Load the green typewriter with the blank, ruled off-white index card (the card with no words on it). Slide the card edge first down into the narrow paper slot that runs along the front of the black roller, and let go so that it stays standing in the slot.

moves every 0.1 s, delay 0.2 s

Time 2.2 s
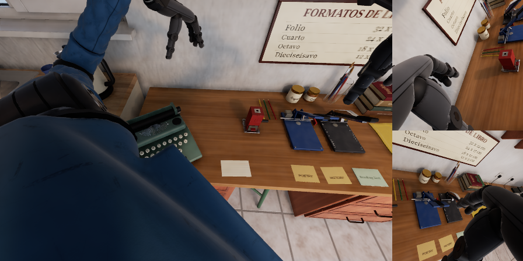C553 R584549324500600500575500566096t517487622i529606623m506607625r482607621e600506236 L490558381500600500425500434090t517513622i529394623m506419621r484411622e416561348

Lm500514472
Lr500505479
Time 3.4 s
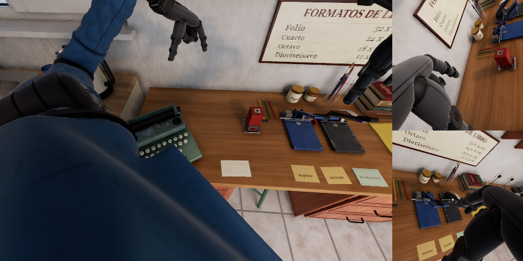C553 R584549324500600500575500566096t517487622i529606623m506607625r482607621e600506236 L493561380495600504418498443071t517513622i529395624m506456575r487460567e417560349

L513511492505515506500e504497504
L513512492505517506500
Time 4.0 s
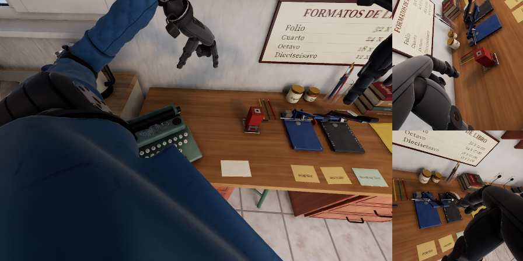C553 R584549324500600500575500566096t517487622i529606623m506607625r482607621e600506236 L501570376485597519403489476071t517513622i529395624m506456575r487460567e420558352

L513520487506522507500e504495504
L511522487506523507500e504495504
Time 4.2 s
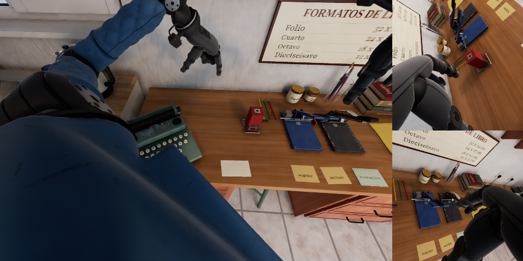C553 R583549324500600500575500566096t517487622i529606623m506607625r482607621e600506236 L505575374483595526402485491071t517513622i529395624m506456575r487460567e421556352

L510523487506524507500e504495504
L508524486505524507500e504496503
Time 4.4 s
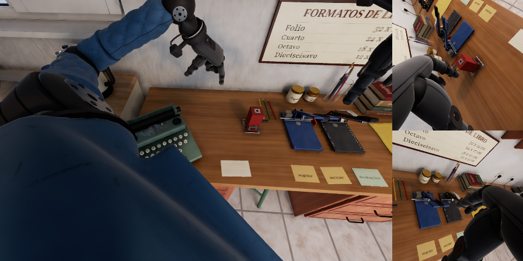C553 R583549324500600500575500566096t517487622i529606623m506607625r482607621e600506236 L507579372483593534403479508071t517513622i529395624m506456575r487460567e421555353

L506524486505524506500e503495502
L505525486505524506500e503495503
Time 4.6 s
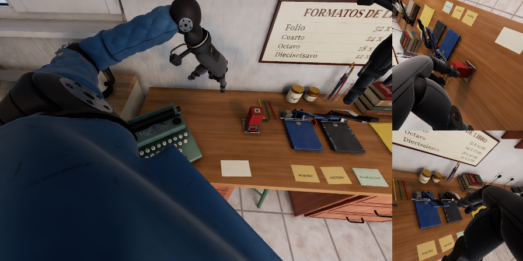C553 R583549324500600500575500566096t517487622i529606623m506607625r482607621e600506236 L509585370484590540407473525071t517513622i529395624m506456575r487460567e422554354

L503526485504524506500e502495503
L501526485504524505500e501495502
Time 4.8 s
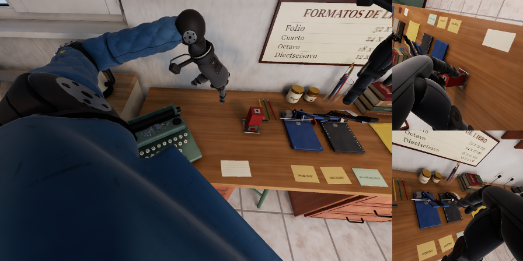C553 R583549324500600500575500566096t517487622i529606623m506607625r482607621e600506236 L511592366489587548417465544071t517513622i529395624m506456575r487460567e423552355

L498526485503523505500e500496501
L496525485503522505500e500496501
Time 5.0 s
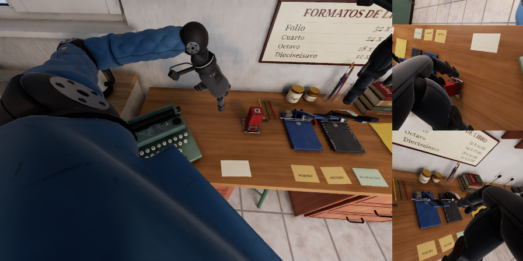C553 R583549324500600500575500566096t517487622i529606623m506607625r482607621e600506236 L511597364493586551425462554071t517513622i529395624m506456575r487460567e423551355

L495524485502522504500e501496501
L494524485501521503500e500495501
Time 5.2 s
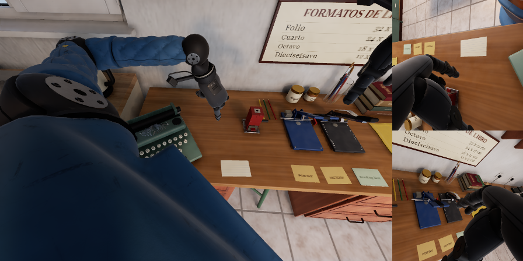C553 R583549324500600500575500566096t517487622i529606623m506607625r482607621e600506236 L510603361499584554437458565071t517513622i529395624m506456575r487460567e423550355

L493523485501520503500e500495501
L491521485501519503500e501495501
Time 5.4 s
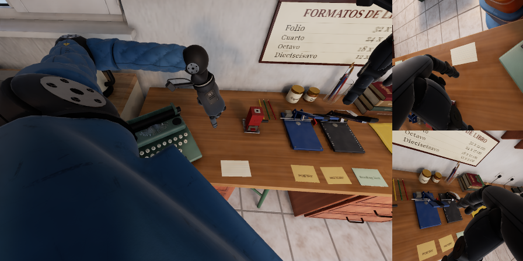C553 R583549324500600500575500566096t517487622i529606623m506607625r482607621e600506236 L509609358506584554449456574071t517513622i529395624m506456575r487460567e422549355

L490520485501517502500e499497500
L490518486500516502500e498498500
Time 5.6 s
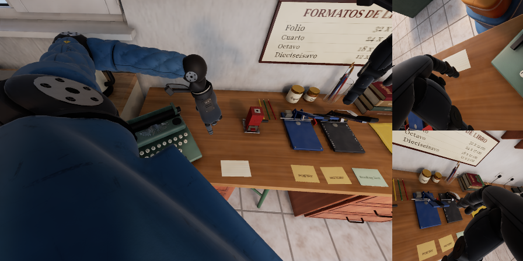C553 R583549324500600500575500566096t517487622i529606623m506607625r482607621e600506236 L508614356511584554462454580071t517513622i529395624m506456575r487460567e422548355

L490517487500515502500e499498500
L490515488499513501500e499496500
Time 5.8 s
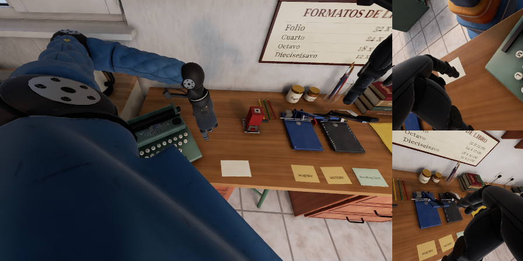C553 R583549324500600500575500566096t517487622i529606623m506607625r482607621e600506236 L505619352518584552476453585071t517513622i529395624m506456575r487460567e422547355

L490513488499512500500e498497499
L491511489500511500500e498499499
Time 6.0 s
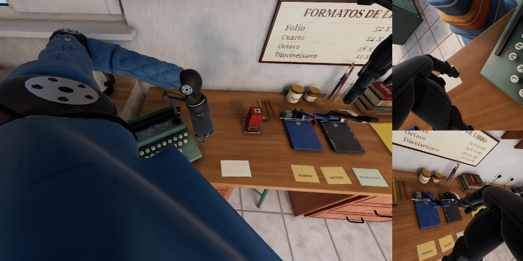C553 R583549324500600500575500566096t517487622i529606623m506607625r482607621e600506236 L504622350522584550482453587071t517513622i529395624m506456575r487460567e421546355

L492510489499509501500e499500500
L493508491499507500500e500499500
